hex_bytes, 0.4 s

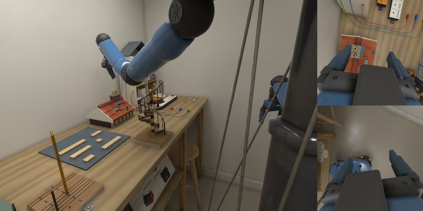R 611 408 908, 4 99 17, 100 -5 5, 94. L -238 148 1054, 20 90 39, 89 -1 -45, 94. Base. Camera 1235, -1 31 95, 100 4 0

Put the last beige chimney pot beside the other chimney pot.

done
